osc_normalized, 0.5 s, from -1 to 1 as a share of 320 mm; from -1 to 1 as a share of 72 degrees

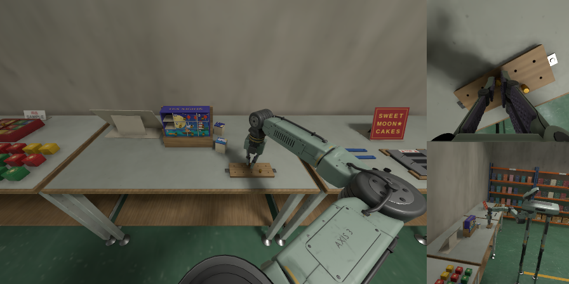R 750 -69 38, 0 0 -100, -31 -95 0, 11. Base. Head 11 39. Camera 240 17 559, 76 15 -63, 20 -98 0

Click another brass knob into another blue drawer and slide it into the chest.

[0.105, 0.192, 0.166, 0.001, 0.000, -0.033, 1.00, 0.000, 0.000, 0.000, 0.000, 0.000]
